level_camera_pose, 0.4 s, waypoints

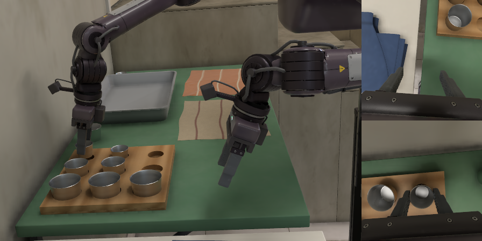R -293 501 1177, -22 98 1, 6 0 100, 46. L 51 443 867, -39 92 2, 6 0 100, 75. Base. Camera 556, -3 36 93, 100 8 0
R427625544478598501506500600046 L513611467461592502506500600075 B500500500

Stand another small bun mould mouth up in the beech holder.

R427626544478598501506500600043
